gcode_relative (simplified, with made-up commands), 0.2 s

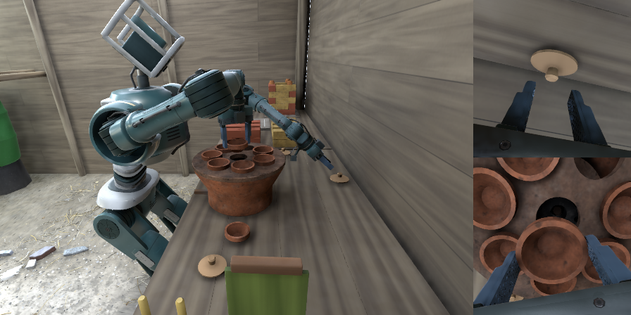R 340 -26 242, 0 0 -100, 87 50 0, 77. L 708 149 77, 71 -1 -70, 1 100 -1, 40. Base. Camera 429 -852 527, -10 92 -38, 99 9 -5

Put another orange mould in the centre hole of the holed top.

T1 G91 G1 X0.8 Y17.9 Z-12.0 A0.0 B0.0 C0.0 S67.2
